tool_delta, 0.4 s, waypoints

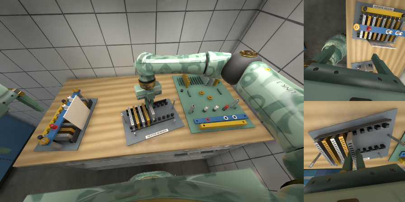R -11 417 292, 5 99 -16, 94 0 33, 11. L -363 269 115, 0 100 1, 8 -1 100, 110. Base. Camera 517, 0 79 61, 100 0 0

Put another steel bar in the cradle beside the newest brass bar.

R501500520500499501489 L500500500 B500500500
